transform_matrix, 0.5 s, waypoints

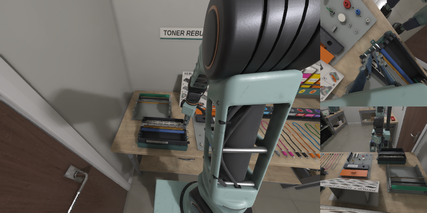R 409 14 1024, 0 -1 -100, -89 46 0, 15. Base. Camera 1 141 1562, 71 6 -70, 8 -100 0
matrix: -0.465 -0.885 0.002 0.409 -0.885 0.465 -0.006 0.014 0.005 -0.005 -1.000 1.024; gripper: 0.015
base: 0.000 0.000 0.000

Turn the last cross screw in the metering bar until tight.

matrix: 0.650 -0.760 0.000 0.409 -0.760 -0.650 -0.008 0.013 0.006 0.005 -1.000 1.008
